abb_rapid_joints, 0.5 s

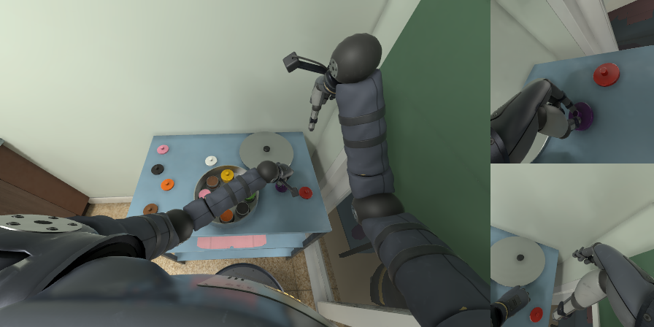R joints 52 1 -29 103 8 -115 32, 574 -54 372, 0 0 -100, 100 0 0, 96, tips 15 -12 123, 21 106 124, 4 106 125, -13 107 122, -28 104 102. L joints 21 5 -43 81 9 -58 14, 524 -28 26, 0 0 -100, -87 50 0, 0, tips 15 -37 123, 16 -59 124, 6 -44 71, -10 -40 62, -21 -40 56. Torso joints 838. Base. Camera 119 19 719, 55 15 -82, 27 -96 0
T_ROB_R: MoveAbsJ [51.7,0.5,-29.1,102.6,8.3,-115.1,31.8], vmax, fine, tool0;
T_ROB_R: g_MoveTo 96.0;
T_ROB_R: Set_thumb [14.9,-12.0,123.1];
T_ROB_R: Set_index [21.1,105.7,124.2];
T_ROB_R: Set_middle [3.9,106.3,125.3];
T_ROB_R: Set_ring [-12.5,106.7,121.6];
T_ROB_R: Set_little [-28.2,104.4,102.2];
T_ROB_L: MoveAbsJ [21.5,4.6,-43.2,81.3,9.2,-58.1,14.0], vmax, fine, tool0;
T_ROB_L: g_MoveTo 0.0;
T_ROB_L: Set_thumb [15.4,-36.7,123.5];
T_ROB_L: Set_index [15.8,-58.5,124.5];
T_ROB_L: Set_middle [6.1,-43.7,70.5];
T_ROB_L: Set_ring [-9.6,-40.1,62.2];
T_ROB_L: Set_little [-20.9,-39.6,56.1];
Set_torso [838.5];
Set_base [0.0,0.0,0.0];

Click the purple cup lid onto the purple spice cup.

T_ROB_R: MoveAbsJ [51.6,0.5,-29.2,102.7,8.3,-115.1,31.8], vmax, fine, tool0;
T_ROB_L: MoveAbsJ [20.3,18.8,-43.0,102.9,23.4,-67.4,7.7], vmax, fine, tool0;
T_ROB_L: Set_thumb [18.4,-64.6,110.6];
T_ROB_L: Set_index [20.8,-31.4,111.5];
T_ROB_L: Set_middle [6.2,-43.9,64.9];
T_ROB_L: Set_ring [-9.5,-41.0,56.6];
T_ROB_L: Set_little [-20.8,-40.2,52.8];
